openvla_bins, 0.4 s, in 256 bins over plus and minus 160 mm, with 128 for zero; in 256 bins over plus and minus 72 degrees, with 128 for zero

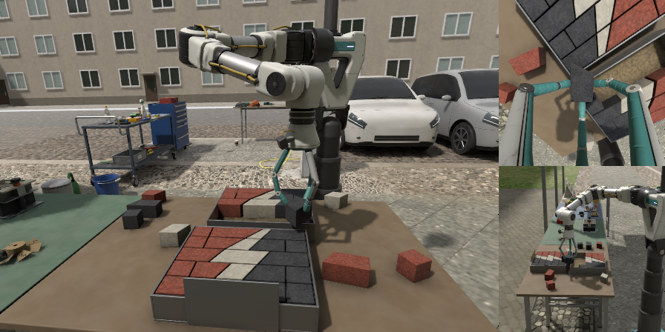R 127 95 686, 2 96 27, -33 -25 91, 46, tips 0 -30 198, 25 16 199, -24 15 199. Base. Camera 404, -2 -96 -28

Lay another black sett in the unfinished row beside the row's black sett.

113 119 171 129 188 145 45 128 128 128 128 128 128 128 128 128 128 128 128
